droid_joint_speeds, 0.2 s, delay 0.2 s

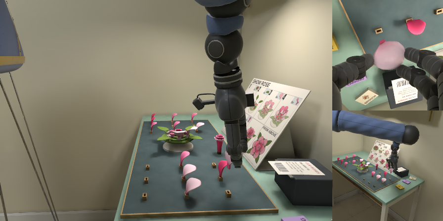R joints 80 65 -99 101 -59 -12 68, 756 -474 939, 24 8 -97, 55 81 20, 40, tips 0 -32 176, 15 34 178, -15 25 176. Torso joints 865. Base. Camera 435 -926 1174, 28 93 -23, 96 -30 -2

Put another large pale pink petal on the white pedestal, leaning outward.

[0.03, -0.20, -0.05, 0.21, -0.05, -0.01, -0.32, 0.84, 0.000, 0.000, 0.000, 0.000, 0.000, 0.000, 0.000, 0.000, 0.000, 0.017, 0.000, 0.000, 0.00]
